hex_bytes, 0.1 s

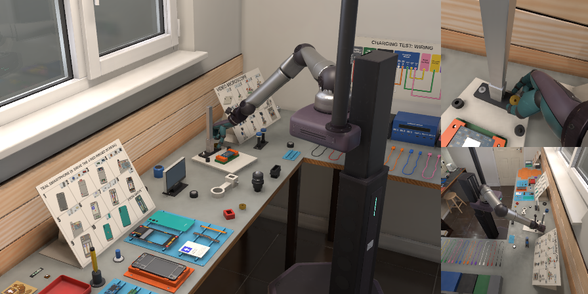R -37 1008 2232, -27 90 -33, -79 -1 62, 17, tips 14 23 125, 15 66 125, 7 44 75, -10 40 66, -21 39 60. Base. Camera 1053, 0 42 91, 100 1 0

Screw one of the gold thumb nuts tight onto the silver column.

7EC7F4800800800800E9680680F7FE800800800800800800800800800800800800800800800
